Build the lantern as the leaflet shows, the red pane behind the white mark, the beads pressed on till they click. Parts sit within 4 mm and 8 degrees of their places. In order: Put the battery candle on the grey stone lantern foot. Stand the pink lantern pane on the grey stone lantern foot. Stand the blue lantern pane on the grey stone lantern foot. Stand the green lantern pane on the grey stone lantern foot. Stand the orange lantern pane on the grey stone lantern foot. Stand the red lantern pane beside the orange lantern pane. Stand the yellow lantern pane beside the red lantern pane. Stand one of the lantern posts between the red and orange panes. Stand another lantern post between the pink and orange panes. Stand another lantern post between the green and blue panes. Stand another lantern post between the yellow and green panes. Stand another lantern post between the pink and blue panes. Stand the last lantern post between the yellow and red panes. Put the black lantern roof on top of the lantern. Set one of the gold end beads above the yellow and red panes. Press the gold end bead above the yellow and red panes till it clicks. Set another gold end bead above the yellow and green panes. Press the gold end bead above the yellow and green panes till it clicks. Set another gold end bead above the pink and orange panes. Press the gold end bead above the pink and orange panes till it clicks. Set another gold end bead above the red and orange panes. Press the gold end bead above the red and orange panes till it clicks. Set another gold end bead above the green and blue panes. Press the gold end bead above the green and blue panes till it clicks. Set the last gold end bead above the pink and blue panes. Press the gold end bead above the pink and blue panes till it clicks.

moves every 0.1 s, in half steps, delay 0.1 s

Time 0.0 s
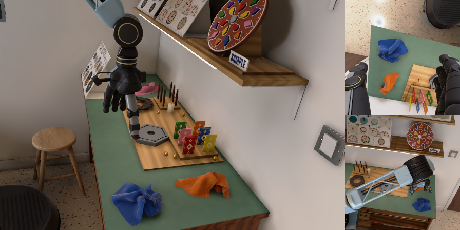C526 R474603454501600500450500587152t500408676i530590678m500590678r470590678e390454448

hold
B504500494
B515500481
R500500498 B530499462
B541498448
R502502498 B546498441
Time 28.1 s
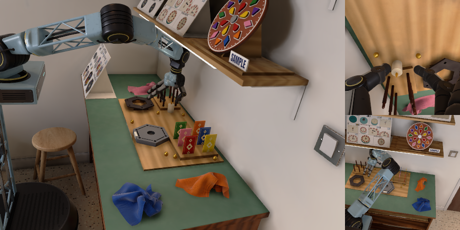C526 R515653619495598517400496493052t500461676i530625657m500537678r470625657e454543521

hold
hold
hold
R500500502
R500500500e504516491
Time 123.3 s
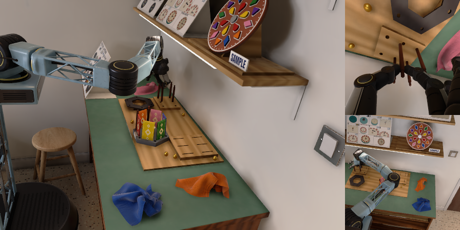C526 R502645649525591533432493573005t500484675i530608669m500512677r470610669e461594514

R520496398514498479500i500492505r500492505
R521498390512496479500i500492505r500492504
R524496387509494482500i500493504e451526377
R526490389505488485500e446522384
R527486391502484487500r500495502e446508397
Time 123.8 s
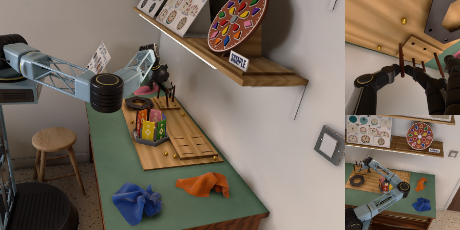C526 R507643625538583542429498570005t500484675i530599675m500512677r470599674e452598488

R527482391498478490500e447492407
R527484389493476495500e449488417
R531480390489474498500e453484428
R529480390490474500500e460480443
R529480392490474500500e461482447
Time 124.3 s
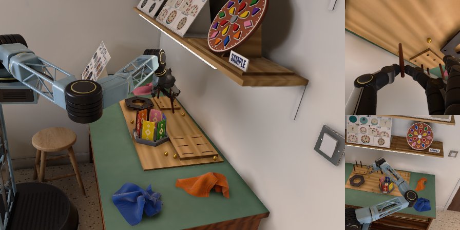C526 R514639597534582546416505554005t500484675i530598676m500512677r470595676e439598465

R529482390490478502500e464484454
R529484390491480504500e468488462
R521492392489480506500e471492467
R511496394489480508500e474488471
R492512402486476513500e482488479
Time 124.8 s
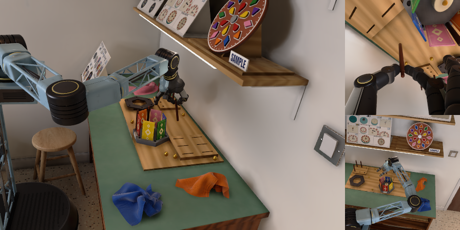C526 R520635567522587544406506534005t500484675i530598676m500512677r470595676e428594452

R475520415483474518500e489488488
R465526440483476518500
R467528460487480515500
R477526478492488510500
R490520490
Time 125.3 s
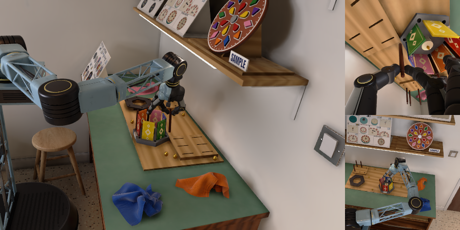C526 R513641552503593537401497516005t500484675i530598676m500512677r470595676e426593449

R495512497498498502500
R498504500498500502500
hold
hold
hold
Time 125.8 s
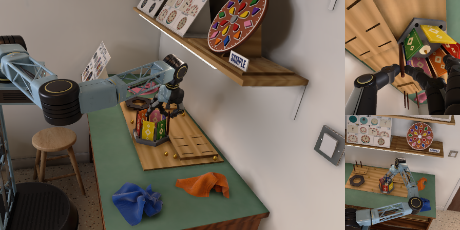C526 R513643551502593536401496516005t500484675i530598676m500512677r470595676e426593449

R498502502
R495502503
R491504506
R491504504
R495506503
R496508501
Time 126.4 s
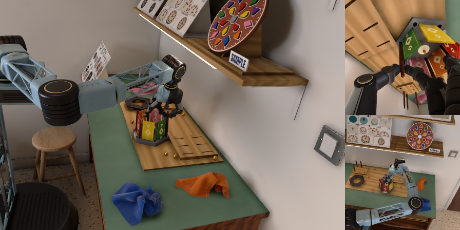C526 R511644552502593536401496516005t500484675i530598676m500512677r470595676e425593449

R498510500
R500510500
R500510500
R502510500500500502500
R502512498503500504500
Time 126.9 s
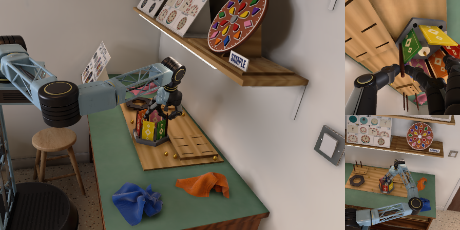C526 R511647552501593536401495516005t500484675i530598676m500512677r470595676e425594449

R504512497503500504500
R504512497503500504500
R504508499
R502506500500500502500
hold
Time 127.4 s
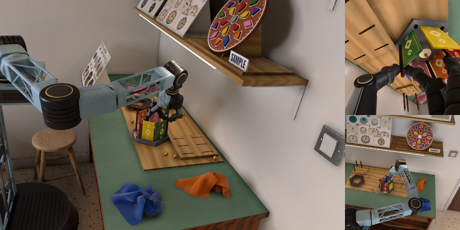C526 R512649552499593538402493516005t500484675i530598676m500512677r470595676e426596449

hold
hold
hold
hold
hold
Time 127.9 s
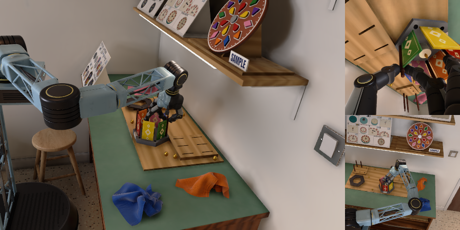C526 R512649552499593538402492516005t500484675i530598676m500512677r470595676e426596450

hold
Rt500513495m500480491
Rt500506498m500491497
R500502500t500499500m500500501
Rm500501500
hold
R500498500t500499500m500500499
R500496500t500498500m500501499
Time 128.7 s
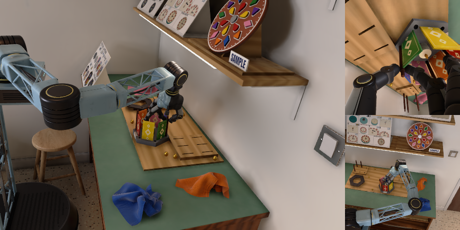C526 R512649552499593538402492516009t500482675i530598676m500515678r470595676e426597450

R500494500t500494500i500506497m500507499r500507497
R500488500t500493500i500515491m500508500r500518490
R500478502t500495500i500516490r500520488e500496500
R500466502t500498501i500515490m500503501r500518488
R499460504i500514490r500513490
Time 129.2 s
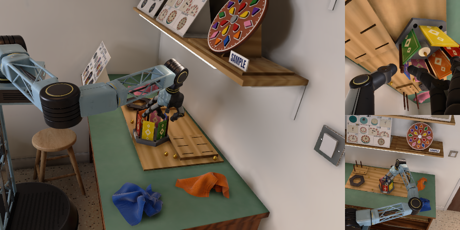C526 R512646552499593538402492516023t500475675i530611667m500522678r470612667e426596450

R495466517500502500500i500510492r500509493
R491476536500506500500i500506494r500506495
R486490564500510500500i500504497e520490520
R481500587500514500500i500505496e526496527
R478512604500516500500i500504496e534502538
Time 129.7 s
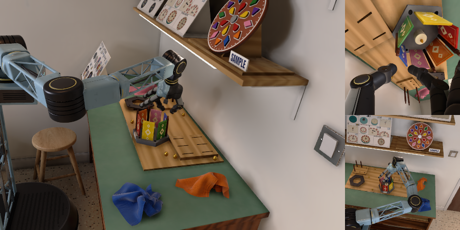C526 R509640563501593538403492522024t500475676i530624658m500522678r470624657e430591453

R479516608500518500500i500501499e537500543
R479522608500518500500i500501499e540500549
R481522608500516500500e541500553
R481526608502514500500
R483526609502512500500
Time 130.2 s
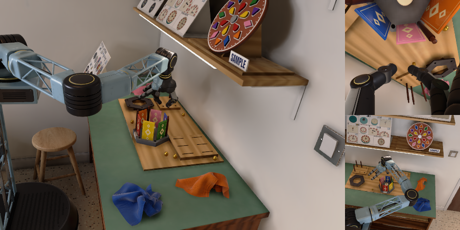C526 R505645588506593537407492535024t500475676i530623658m500522678r470624657e438591464

R485530609502512498500e542510565
R488530611503512495500
R490530610507512493500
R495524607510512488500
R499522608513514481500e526522558
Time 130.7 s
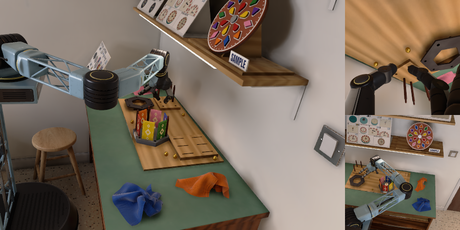C526 R502652616513592538411494545024t500475676i530624658m500522678r470624657e449592481

R506516609514516479500e527526564
R515504607513520483500e530518576
R525488605509524492500e532504589
R540464598505528503500e533484603
R548456588498532513500
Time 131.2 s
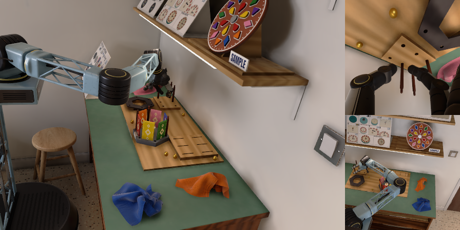C526 R506653643529586542420499559024t500475676i530624658m500522678r470624657e457595499

R554446575495534517500
R550446565492532520500
R541456551493526516500
R530470537494518511500
R517488521497510507500
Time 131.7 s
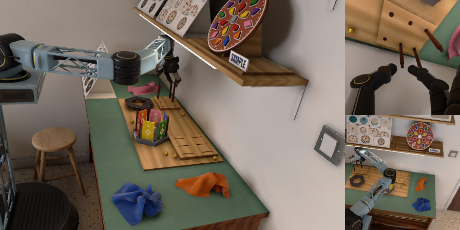C526 R518641661525592529439491579024t500475676i530624658m500522678r470624657e463585531

R508498509498506502500
R502504502
hold
hold
R502510500
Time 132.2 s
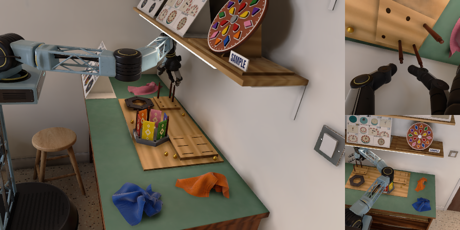C526 R519641662524593528442491581024t500475676i530624658m500522678r470624657e463584534

R502522502
R502532502
R500534502t500503500i500501499m500498500
R500530500t500506500m500495500e500522502
R500526500m500495500e500520502
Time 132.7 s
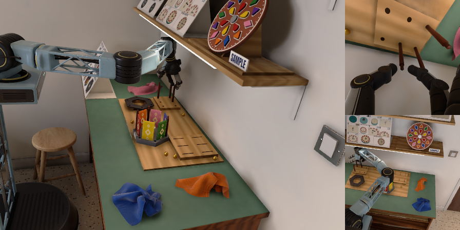C526 R519648662524593528442491581020t500477676i530623659m500521678r470624657e463588534

R500518498t500506500m500495500e500518498
R500510498t500506500m500495500e499510496
R500504498t500506500m500495500e500504498
Rt500506500m500495500e500500500
Rt500504498m500494497
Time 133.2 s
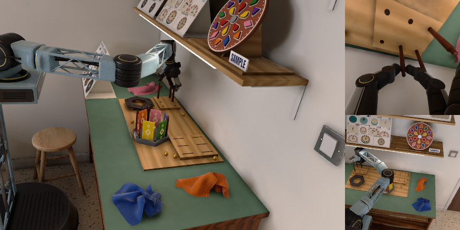C526 R519651662524593528442491581008t500484677i530623659m500516679r470624657e463590534

R500500500t500509495i500498501m500483492r500494505
Rt500515492i500494505m500474487r500493506
Rt500516492i500492507m500474487r500492506
Rt500516493i500493505r500492506
R498498502t500513494i500494504m500478490r500492506
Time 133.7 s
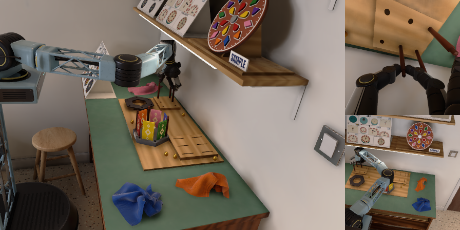C526 R519651662524593528442491581005t500486675i530614666m500514678r470617663e463590534

Rt500508497i500495504m500485494r500492505
Rt500506498i500493504m500488496r500492505
Rr500492505
Rm500488495r500492505
Ri500495503r500492505
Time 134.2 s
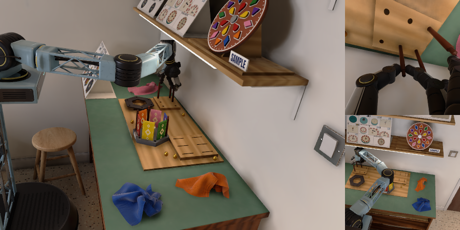C526 R519651662524593528442491581006t500485676i530604672m500514678r470605671e463590534

R498488500i500495503r500493504
R498470500
R502458491
R511464473
R524478448502502498500
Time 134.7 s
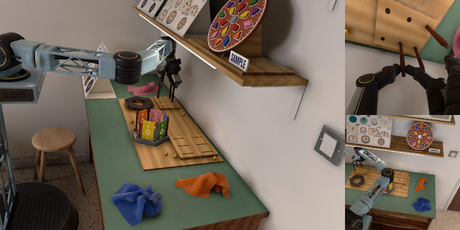C526 R520644661525593528441491581006t500485676i530599675m500514678r470597676e463586532

R535486421503504493500
R542490404505506493500e490504412
R546494393505506493500e487508407
R545498391503506493500e483510405
R541498390503504493500e480508410
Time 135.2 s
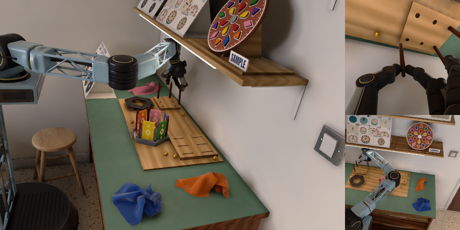C526 R530642637531590530445492583006t500485676i530599675m500514678r470597676e460587511

R533500389501504496500
R526500387501506496500
R519500384500506498500e468508411
R511502382
R505504383498504502500
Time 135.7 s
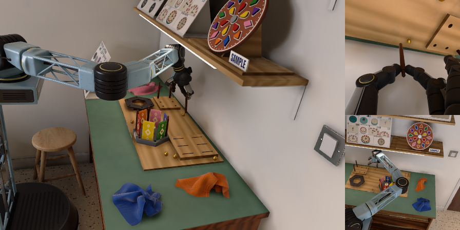C526 R536642611535589529448493585006t500485676i530599675m500514678r470597676e455588493

R495504385497506505500
R487500386495504505500e458500421
R481500387495504507500t500508497m500487495e456504425
R479500386495504507500t500510496m500484493
R477494386497506505500t500512495m500481492
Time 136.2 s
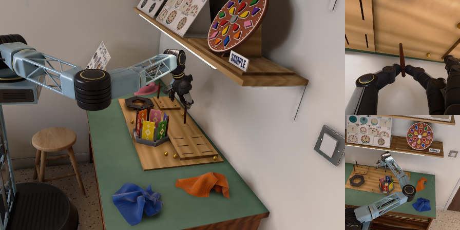C526 R533642579533591526451493587006t500485676i530599675m500514678r470597676e442589468

R471492387497506505500t500513494m500479490
R468488390497506505500t500512495m500481492e443492428
R464486393497506505500t500513494m500479490e439492429
R460486394497506505500t500514494m500477489e437494431
R451484398496506503500t500516493m500475488e431492432
